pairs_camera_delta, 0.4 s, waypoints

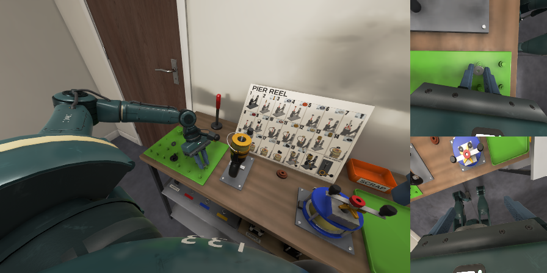R 296 94 147, 0 77 64, 80 39 -46, 110. L -6 114 593, 30 87 39, -68 48 -55, 23. Base. Head 37 40. Camera 484, 0 -77 -64

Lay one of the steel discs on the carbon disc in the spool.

R: position x=+0 y=+0 z=+0 | L: position x=+2 y=-5 z=-4 rotation rx=+0.1 ry=+0.1 rz=-0.1 grip=-4 | base forward=+0 left=+0 turn_left=+0.0 | head pan=-0.1 tilt=+0.0
